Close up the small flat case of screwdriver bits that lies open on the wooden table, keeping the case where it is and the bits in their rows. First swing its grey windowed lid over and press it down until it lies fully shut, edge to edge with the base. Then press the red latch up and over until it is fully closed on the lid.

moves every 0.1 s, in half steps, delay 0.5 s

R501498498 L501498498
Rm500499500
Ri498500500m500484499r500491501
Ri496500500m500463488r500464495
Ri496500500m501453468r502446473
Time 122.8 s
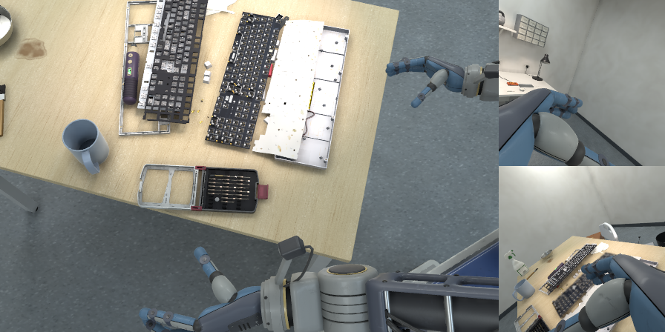C568 R578708381411525463465513593081t513490603i518589604m503590605r489590602e635622342 L476654273422530555560512579080t513510603i518411604m503411605r489410602e599608254

Ri497500500m502464463r502456456
Rm502483472r502479460
hold
Rm500498494
Rm500500496r500500497
Lm500501500
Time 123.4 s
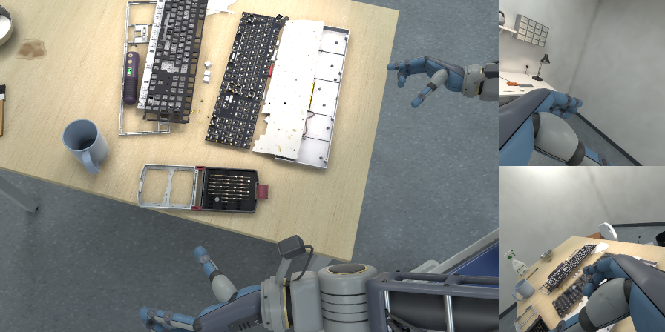C568 R578708381411525463465513593065t513490603i514589604m504546585r490544588e635622342 L476654273422530555560512579080t513510603i518411604m503411605r489410602e599608254

Li498500500m500516499r500509501
Li496500500m500537488r500536496
Li496500500m501547468r502554473
Li497500500m502536463r502545457
Lm501517472r502522462
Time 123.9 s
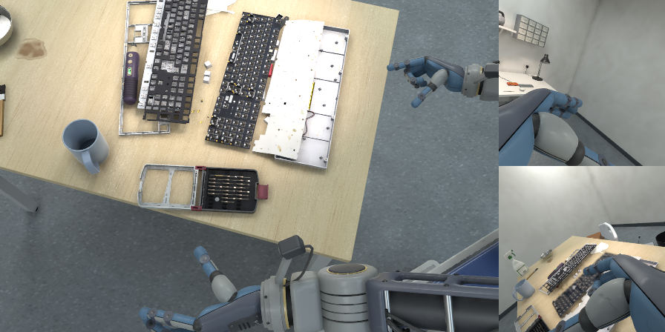C568 R578708381411525463465513593060t513489603i513589604m505536563r491533556e635622342 L476654273422530555560512579080t513510603i518411604m503411605r489410602e599608254

Lm501504488r501504480
Lm500501494r500501493
Lt500499500i500501500m500500496r500499495
L492504504500498500500t500488501i500511501m500500497
L476510517501496498500t500486501i500514501
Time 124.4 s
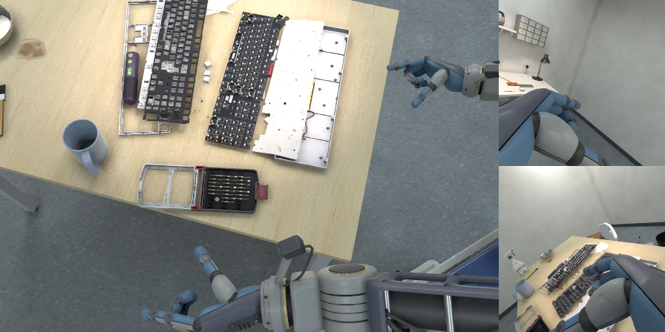C568 R578708381411525463465513593061t513489603i513589604m505537562r491533555e635622342 L476654273422530555560512579061t513510603i513411604m505461573r491466570e599608254

L458522536501492496500t500486501i500515501
L444534553501488496500t500488500i500513500
L438546561502486494500t500496500i500505500
L443554562501486493500t501485499i501514499m500500498r500500498
L450558562499486492500t500496500i500503500m500501500r501500500
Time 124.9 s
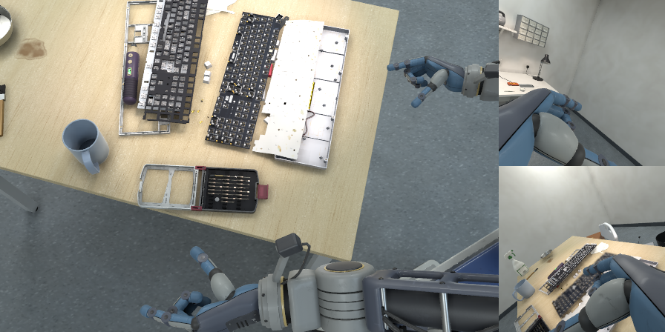C568 R578708381411525463465513593061t513489603i513589604m505537562r491533555e635622342 L475655274421530554559512580051t513504604i513418605m505463563r491466556e598608254

L453562562500486490500i499501500m500500501r500500501
L458568561500486490500t499502500m500500501r500500501
L464570561500486490500
L469574560500486487500
L475576560500486487500
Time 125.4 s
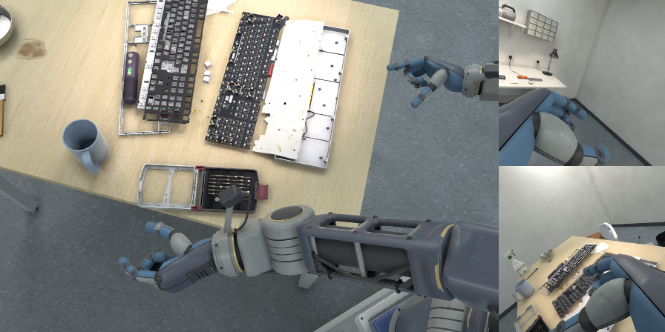C568 R578708381411525463465513593061t513489603i513589604m505537562r491533555e635622342 L460667289417534545550508586025t513487604i513436605m505463562r491466555e575607263

L480578556500486487500
L484582554500486484500
L488584552500486484500
L494584552500488484500
L499586548498488483500e448560545
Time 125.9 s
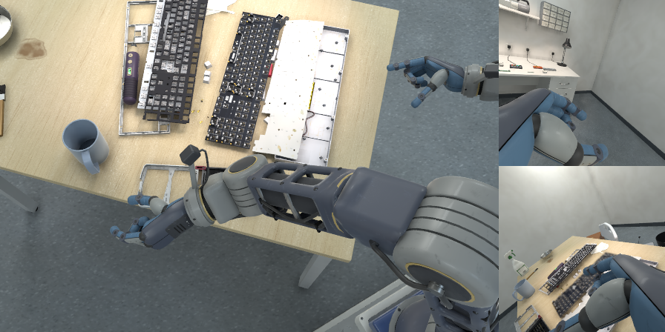C568 R578708381411525463465513593061t513489603i513589604m505537562r491533555e635622342 L449686306416543534539503592026t513487604i512434605m505463563r492466556e551615277

L504586547497488482500
L506586546497488482500
L512588546498488483500
L516588544498488480500
L519588541498488480500
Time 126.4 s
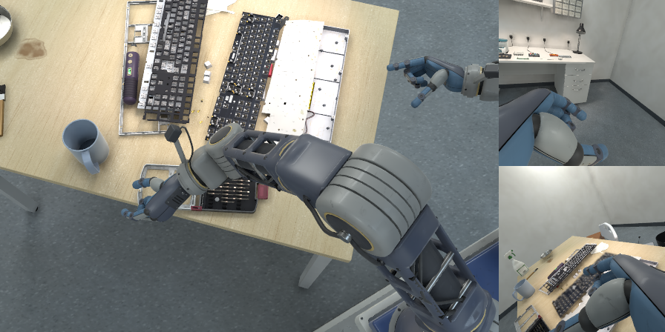C568 R578708381411525463465513593061t513489603i513589604m505537562r491533555e635622342 L446710320420555523527499596026t512487604i512434605m505463563r492466556e535629292

L523588539498488480500
L527588537496488479500
L526576531497490482500
L522558523499492486500
L516534513499496492500
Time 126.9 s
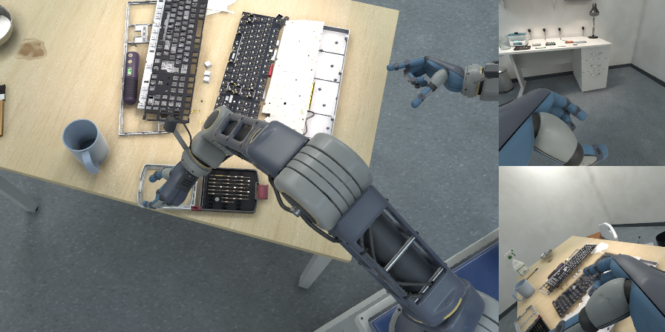C568 R578708381411525463465513593061t513489603i513589604m505537562r491533555e635622342 L449735333429570512515499599026t512487604i512434605m505463563r492466556e524647304

L506514505
L503500500
L501496498500500500500
Lt500498500i500501500
L489508494t500494500i500505500
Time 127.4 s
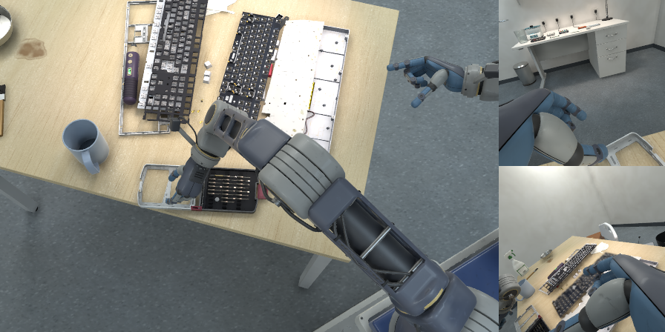C568 R578708381411525463465513593061t513489603i513589604m505537562r491533555e635622342 L455756341441580503505500600026t512487604i512434605m505463563r492466556e519665314

L473522489500500503500
L457540486501500506500t500495500i500505500
L447552486501500508500t500496500i500505500
L449558487501500508500t500496500i500505500
L454556491499500507500t500496500i500505500
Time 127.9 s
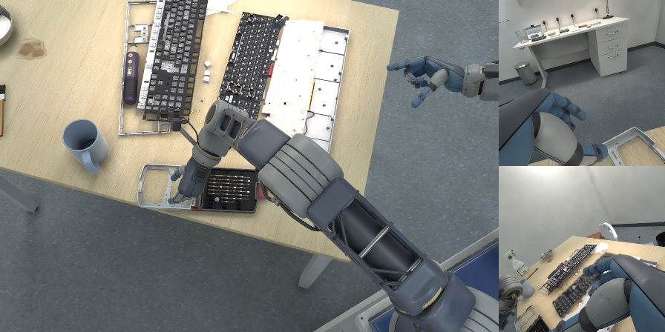C568 R578708381411525463465513593061t513489603i513589604m505537562r491533555e635622342 L455757341441581503505500600025t513487604i512435605m505463563r492466556e519667314

L464550497t500496500i500505500
L476542498502502501500t500496500i500505500
L486530499t500496500i500505500
L493520499t500496500i501505500
L497510500t500495500i501505500
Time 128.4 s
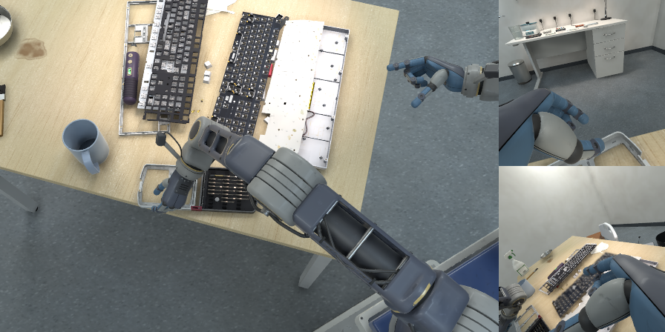C568 R578708381411525463465513593061t513489603i513589604m505537562r491533555e635622342 L443770338437577503505500600014t513479605i513442605m505463562r492466556e515681315

L501504498i501505500
Lt498496500i500505500
Lt498496500i500506500
Lt498495500i500501500
L503498497t498494499i500500499
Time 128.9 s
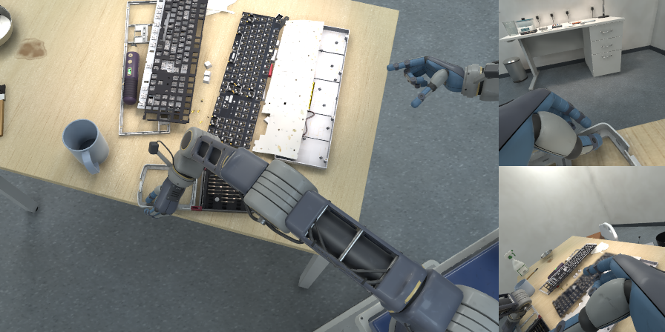C568 R578708381411525463465513593061t513489603i513589604m505537562r491533555e635622342 L438779338436577504506500600004t514473604i513449606m505463562r492466556e513694315

L503492497499500502500t497494499
L503476497500500503500t498497499i501506499
L504456498501500506500t500494497i502511497m500500498r500500498
L510440498501500508500t500498499i501508498m500500497
L520430498501500508500t501496499r500500497
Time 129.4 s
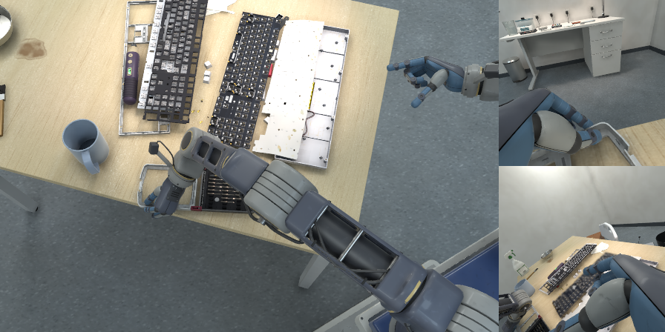C568 R578708381411525463465513593061t513489603i513589604m505537562r491533555e635622342 L437779338436577504506500600000t515469605i513453606m505463562r492466556e513694315

L532424498500498510500m500500497
L545422498500498510500r500500498
L561430495501500511500m500500498r500499498
L573440495500500513500i501504499
L581454496500500513500t501496499
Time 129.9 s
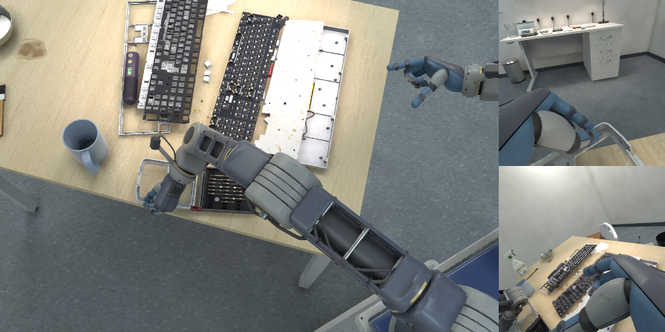C568 R578708381411525463465513593061t513489603i513589604m505537562r491533555e635622342 L439769338432573504506500600000t513467604i514456605m505463560r492466554e514686315

L583470495501500511500i501503499
L583484493500500510500m500500501r500500501
L577498493500498510500
L565506496501498508500i500503499
L552512496501500506500e513504513
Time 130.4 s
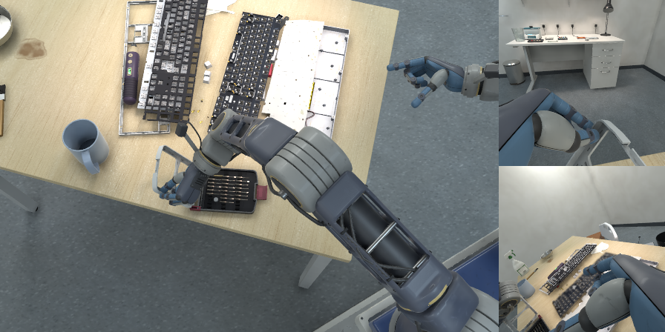C568 R578708381411525463465513593061t513489603i513589604m505537562r491533555e635622342 L454751337425566504506500600000t513467605i514456606m505463558r492465551e521664316

L532510498500500503500
L514504499
Lt500497499
hold
Rt500501500i500499500
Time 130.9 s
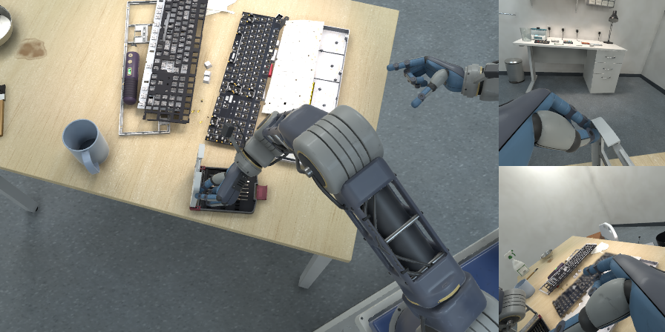C568 R578708381411525463465513593061t513489603i513589604m505537562r491533555e635622342 L474749336419558505506500600000t514467605i514455606m505463558r492465552e531656320

Rt500512501i500489501 L514506499500502500500t500499500i500502500
Rt500512501i500486501 L537514496t500501500i500499500
Rt500514501i500485501 L555530496500502500500t500503500i500498500
Rt500512500i500487500 L563546495500502497500t500505500i500496500
Rt500513500i500487500 L566556494499502494500t500507500i499493499m500500501r500500501
Rt500513500i500488500 L562560493501500493500t499505500m500500502r500501502
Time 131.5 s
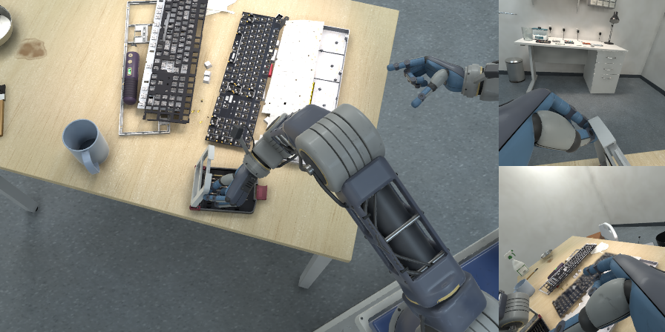C568 R578708381411525463465513593060t513490603i513588604m505537562r491533555e635622342 L477750336418558505505500600000t514467605i514455606m505463558r492465552e532656321

Rt500511500i500488500 L552560493499498492500i499496500r500501503
Rt500509500i500489500 L542556496499500492500m500500502
Rt500509500i500495500 L535546498499500492500m500500502
Rt500503500 L530534498499500492500r500500501
Rt500508498i501491497m500500499r500501499 L524522499501500493500
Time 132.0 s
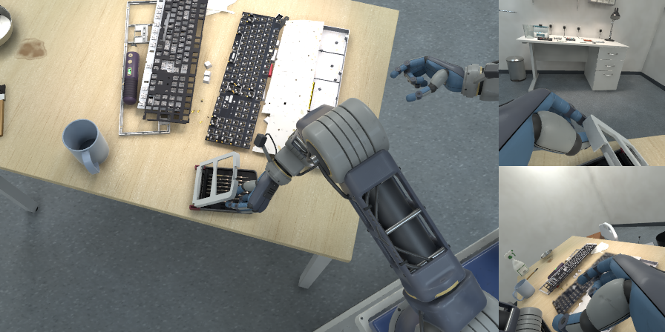C568 R578708381411525463465513593030t513509605i513567605m505537562r491533555e635622342 L491760335420559506508500600001t514471605i514451606m505463559r492465552e535661326

Rt500504500i500498500m499500500r500501500 L521512499502500494500
Rt501509498i501492498m500500499r500500499 L521502499499500494500
Rt501516494i502486494m500500497r500500498 L523496500499500494500
Rt500503499i500498499m501500500r500499500 L515484507499500494500t500499500
Rt499494502i499507503m500500501r500500501 L503472513499500494500
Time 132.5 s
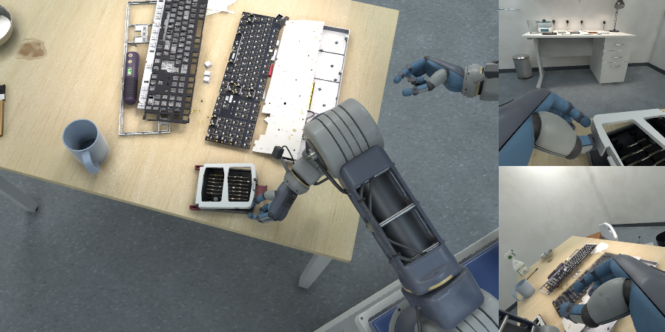C568 R578708381411525463465513593010t513523605i513554605m505537562r491533555e635622342 L502774334424565505507501600006t513474605i513447606m505463562r492466555e536670331

L487474516e489482486
L473488517
L474504513
L485514506
R496504499501502498500 L495506503501502498500
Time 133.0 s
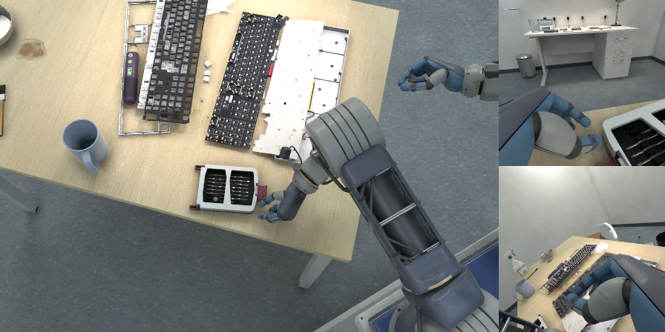C568 R578708381411525463465513593000t513534602i514543602m505537560r491534554e635622342 L507775335428569505508500600006t513474605i513447606m505463562r492466555e537669332

R484512500501506496500 L497488500501506498500t499501500
R466524504502510491500 L491480498500514500500i500501500
R449536505506516487500 L484478497500524500500
R438544507505520484500 L476478498501530498500
R437548505504522483500 L470478499500534497500
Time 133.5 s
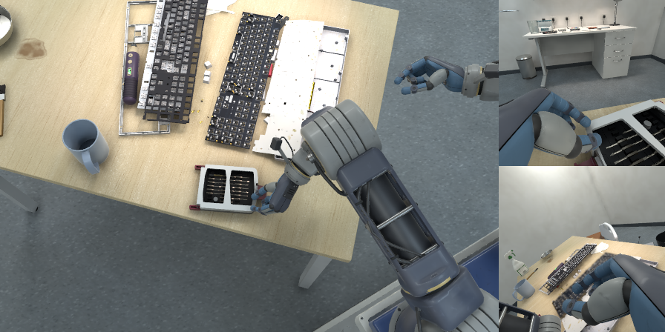C568 R578708381411525463465513593005t513527604i513551606m505537562r491534555e635622342 L503773339429570505507500600005t514473605i513447606m505463562r492466555e535669330

R436548502507522482500 L469480500498536499500
R436546502507522482500 L469482500500536500500
R438546501507522482500 L466486501500536500500
R438548497505522481500 L463488504500536500500
R437548492505522481500 L462492505498536499500
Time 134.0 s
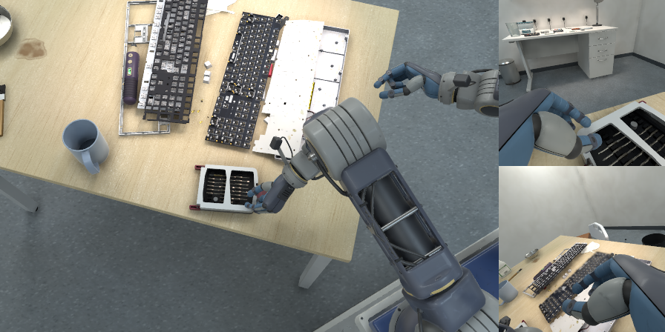C568 R567717383410534474477513597005t513526604i513551606m505537562r491534555e627624344 L499769339432571517523500597005t513474605i513448606m505463562r492466555e535663327

R438546488505524484500 L461492507498536499500
R441546483505524484500e410534455 L460494509501538498500
R445546479505524481500 L457494509501538498500
R446544472505522481500 L456496510500536500500
R448542463507522482500 L456496510500536500500
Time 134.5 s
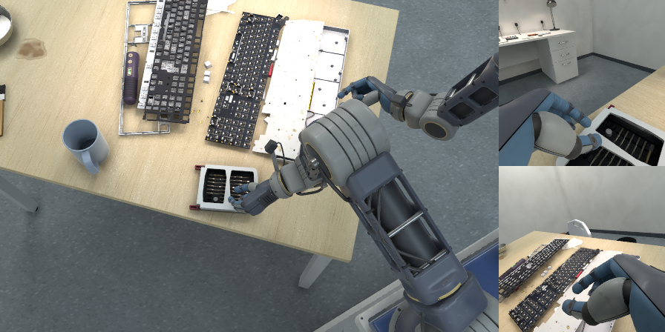C568 R550731384414550494498510600005t513526604i513551606m505537562r491534555e608630343 L490765341442572538555500584005t513474605i513448606m505463562r492466555e534656322

R453542457506514487500 L456498510498536499500
R455542451502500491500 L454498512500538500500
R459542449501490496500 L457502512500538500500
R460542445500486497500 L459506513500536500500
R461542443500484497500 L463512514500536500500
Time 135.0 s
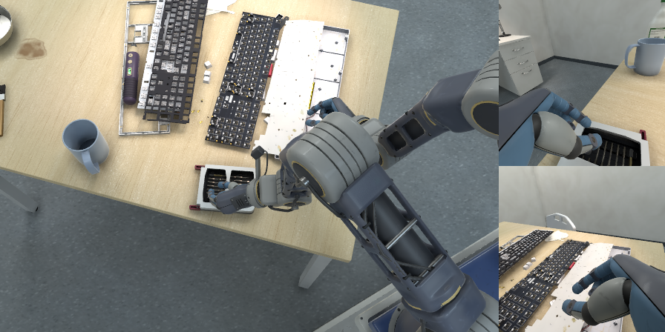C568 R534744380424564513520504598005t513526604i513551606m505537562r491534555e585639331 L479764345459573555580500560005t513474605i513448606m505463562r492466555e528654315

R464542443498484499500 L466518514498538499500
R464544443498486499500 L469524513498538499500
R462544446500490500500 L473532514500538500500
R467540455500494500500 L480532512499532502500
R477530468500496500500 L485524509499526502500
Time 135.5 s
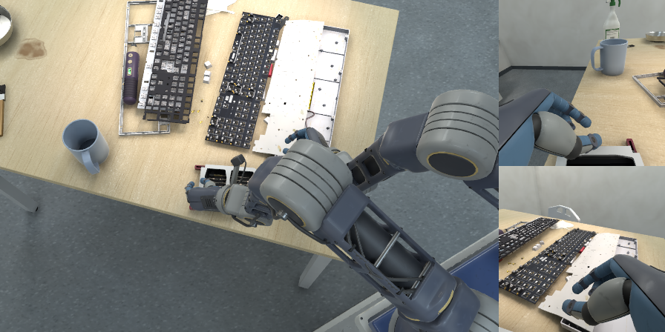C568 R521757367430570514519500598005t513526604i513551606m505537562r491534555e572649321 L467765348480573565595500530005t513474605i513448606m505463562r492466555e518656305

R487516482 L492514507502516501500
hold
L502498501500502500500
hold
hold
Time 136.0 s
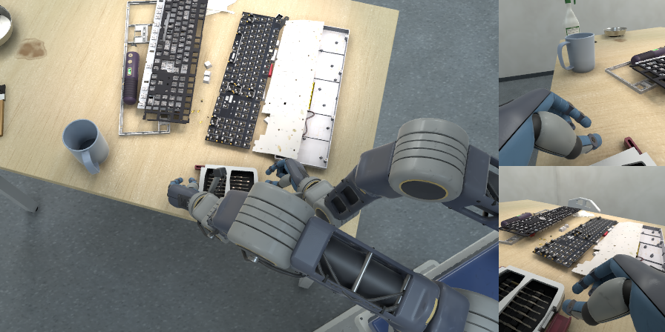C568 R511769352430571506509500600005t513526604i513551606m505537562r491534555e564660317 L460773352502575567600500497005t513474605i513448606m505463562r492466555e507666294

hold
hold
R504496498 L504496498
hold
L503496500
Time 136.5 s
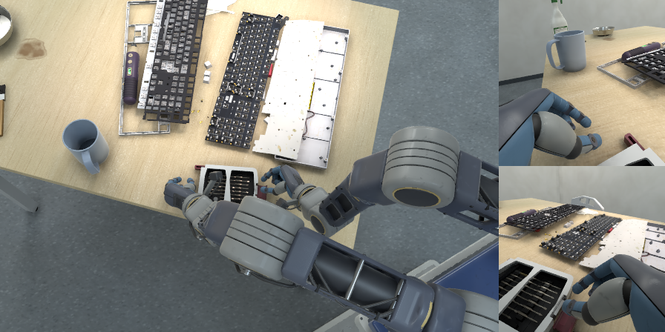C568 R509771350429571505507500600005t513526604i513551606m505537562r491534555e563662315 L459775353507574566599500489005t513474605i513448606m505463562r492466555e504669291

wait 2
R515508497500498500500 L508500499t500495500i501506500
R529520493 L514504499
R529528490500498500500 L516504500t500494500i501507500
R522532492 L516500500t500495500i501506499
R508526493 L513498500t500495500i500505499
R494516495 L508498499i500503499
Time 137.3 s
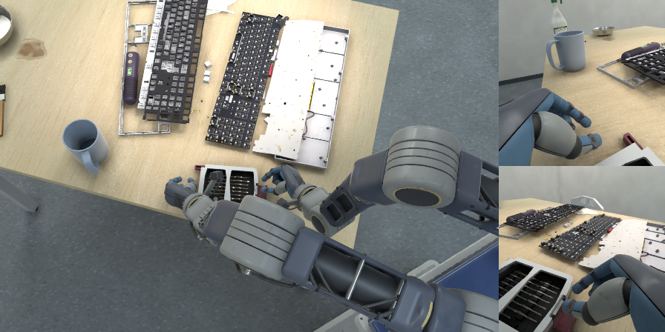C568 R509771350429571505508500600005t513526604i513551606m505537562r491534555e563662315 L459775353507574566599500489005t513474605i513448606m505463562r492466555e505669291

R488504496 Lt500491497i501510497m500500499r500500499
R490498500 Lt502481492i504520491m500500497r500500498
R492492501i500501500 Lt501488495i502513495r500500497
R493486499 Lt501496498i501505498m500500497
R493484499 Lt501497499i501504499m500500497r500500498
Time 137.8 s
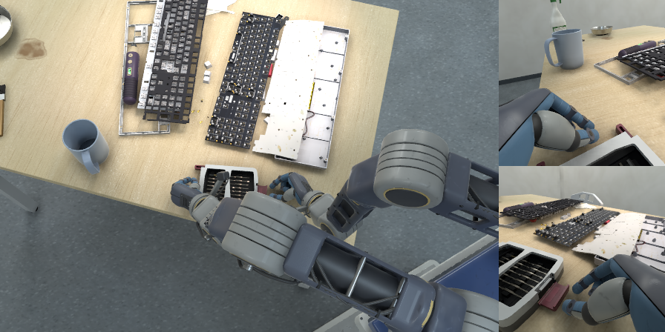C568 R514779348429571504506500600005t513526604i513551606m505537562r491534555e561667317 L463776353507574566599500489000t513467605i514456606m505463562r492466555e505668293

R496486499i499501499 Li501503499r500500498
R506492499 Lt501496498r500499498
R513500497
R508510499
R503516500i500500501 L503498500
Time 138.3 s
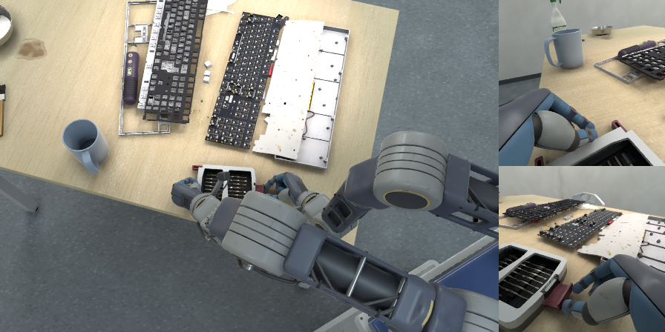C568 R511777348429571504506500600005t513526605i513552606m505537562r491534555e561668316 L463776353507574566599500489000t512466604i514458605m505463559r492466553e505668293

R492502501 L504498498
R484486500 L506496499t501497499
R483480499 L506496499
R484482500 L508498499
R487488500 L513500497t500497499
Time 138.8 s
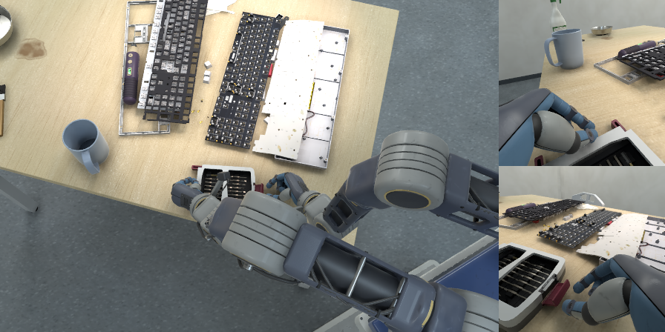C568 R512778348430571504506500600006t513526605i513553605m505537562r491534555e561667316 L463776353507574566599500489000t512466604i515458605m505463557r492465550e505668293

R492494501 L514500499i501503499
R494496501 L516502500t500493497i501508497m500500501r500500501
R493496499e496502492 L518502499t502484492i504520490m500500501r500500501
R491496498 L520504498t503477485i506530481m500500499r500500499
R488498498 L521504499t503482489i506527484m500500497r500500498
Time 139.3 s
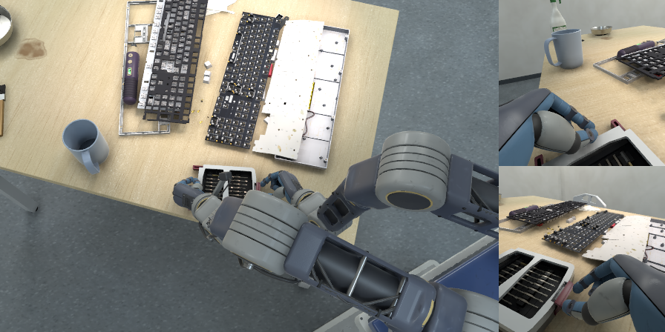C568 R508776348429571504506500600006t513526605i513552606m505537562r491534555e561666315 L464776353507574566599500489000t513466604i515457605m505463557r492465550e506668293

R487498500i500500499 L524508499t503492495i505518491
R487498500t502500500 L524510499t504503500i503507497m500500498r500499498
R486496499t503500500 L525510497t505496498i504515493m500500498r500499498
R484496497 L527510499t507487493i507526484
Rt503503500i500499500 L523510500i505528483m500499498
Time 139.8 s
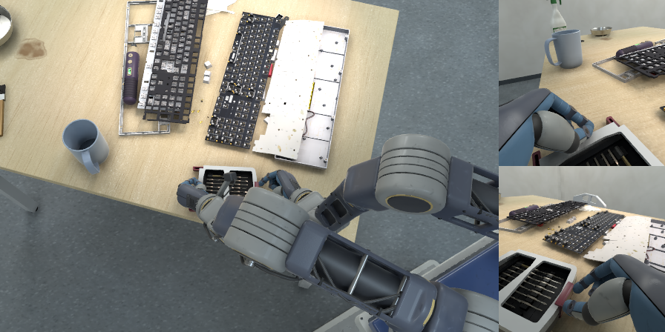C568 R507775348430571505507500600005t511527604i513552606m505537562r491534555e561666314 L466775353507574567599501489000t510458600i514456605m505463557r492465550e506667294

Rt503508498i501495499m500500499r500500499 Lt507487493r500499499
Rt504513496i502490497m500500497r500500497 Li507529482
Ri502489497 Lt508487493
Rt502506498i501493498m500500497
R493492497t500501500i500499500m500500497r500500498 L509508502
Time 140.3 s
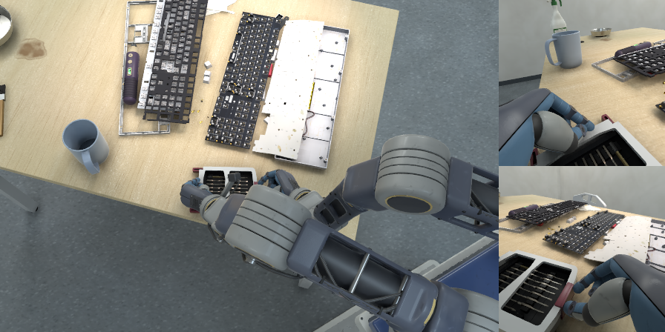C568 R507775348430572505507500600005t510527604i513552604m505537562r491534555e561666314 L468775353506574567599502490000t508453597i514458605m505462554r492464548e507667295

R501492496t500499501i500500501r500500498 L496504502
R507494498t500498501i500502501m500500497r500500498 L484498500t508485493i506528482
R511496499t500491502i499508503m500500505r500500504 L478490498i505524484
R514490499t500492502i499509503 L472478493i504517488
R517482498 L469466485i503511492
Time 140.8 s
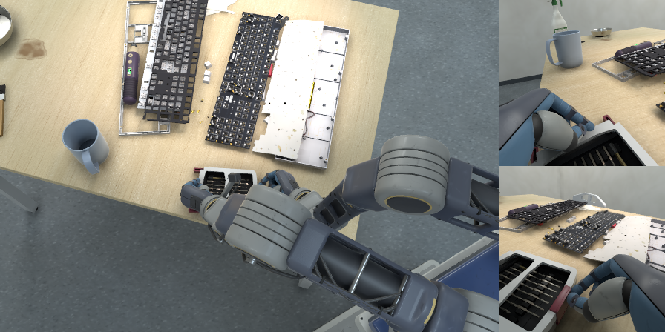C568 R507776348430572505507500600000t513536602i514545602m505537559r491534552e561666314 L468775353506574567599501490000t508452597i514458605m505461553r492463547e507667295

R510470500i500501500 L472452475
R504466501 L480448471t506498500i500498501m500502500r500501501
R502478501 L489466481t506494498i501504498m500502501
R503492500 Lt505495498i501502499m500501499r500500499
R503498500 Lt504502501i500497502m500500498
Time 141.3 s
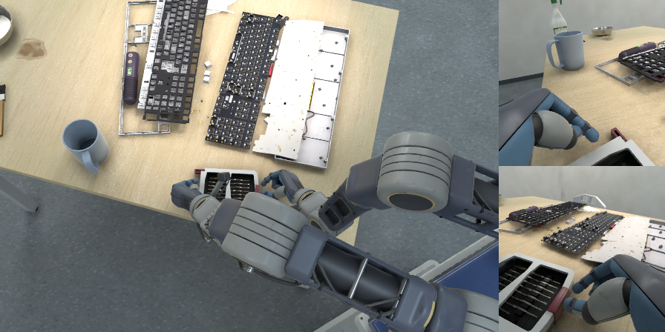C568 R509774348430571504506500600004t513528604i513553606m505537561r491534554e561665315 L462773352507575566599500489000t508451598i517475597m505461553r492463547e505666292

Lt503509503i499491504r500499498
Lt503511504i499489505m501501499r500500501
Lm500502502r500501503
R503492500t500491500i499509500 L499490494t502509504i500491503m500502503r500501504
R505476504t500479500i499521500 L494472479t503524506i499476506m500501504r500501504
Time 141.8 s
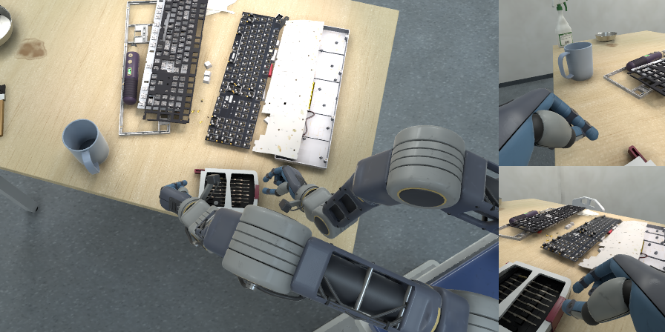C568 R510769348430571504506500600006t513526605i513552605m505537562r491534555e563660315 L458765348507575566599500489000t509452599i517471600m505461554r492464547e506660285

R508460506t500469500i499531500 L487456462t501540505i499456504m500500505r500502506
R511450506t500473499i500526499 L484442446t500546500i500450499m500500505r500502506
R512450504t500481498i501517498 L487440443t502535496i499466495m500500505r500501504
R512458504 L489452453t503520496
R507472503i500503499 L494468469
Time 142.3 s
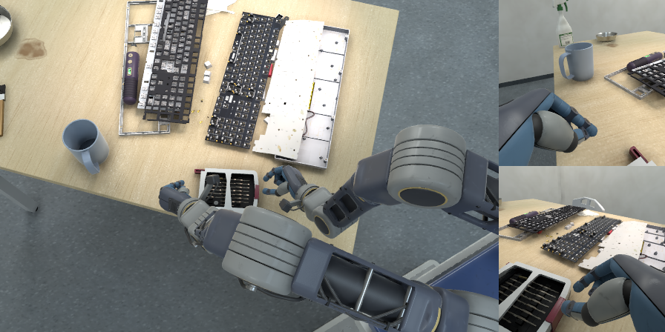C568 R510768348430571504506500600012t513522605i513557605m505537562r491534555e564659314 L458764347507574566599500489000t507460601i516464603m505463555r492464549e506660285

R504486501 L498486483t502503500i499496499
L501494496t501500500i499498499
hold
Lt501498501i499500500
hold
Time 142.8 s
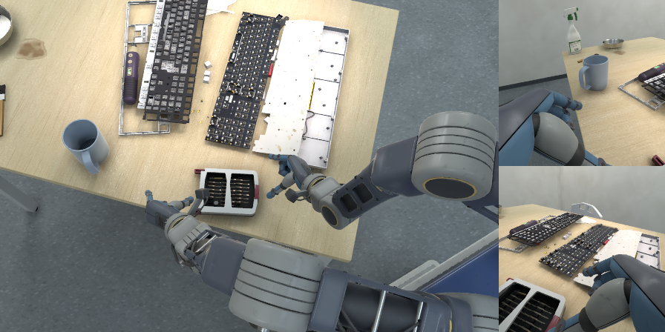C568 R512757350429571504506500600058t513491604i513587605m505537562r491534555e569649314 L454752335507575566599500489057t510509603i515414605m505463562r492466555e508650272

hold
L501498498
hold
hold
hold
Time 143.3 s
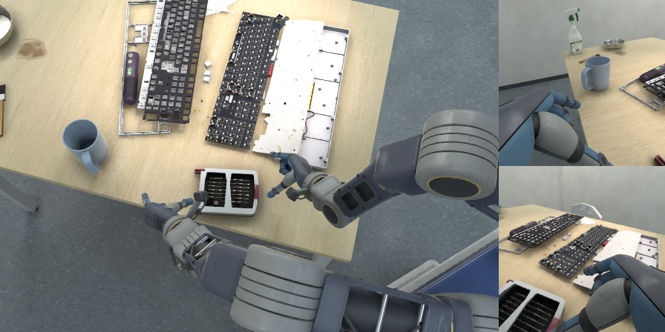C568 R513755350429571504506500600060t513490603i513589604m505537562r491534555e570648314 L454750333507574566599500489061t512511603i513410604m505463562r492466555e509648270

hold
hold
hold
hold
hold
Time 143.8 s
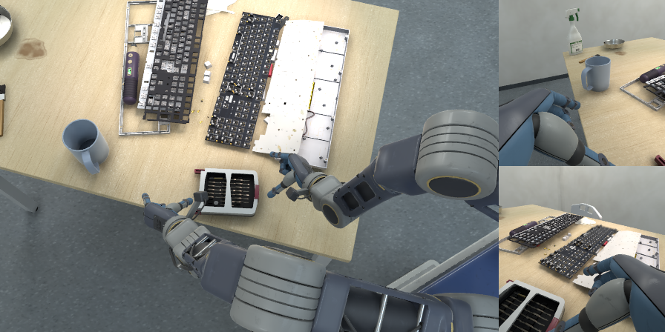C568 R513755350429571504506500600060t513490603i513589604m505537562r491534555e570648314 L454750333507574566599500489060t513510603i513411604m505463562r492466555e509648269

hold
hold
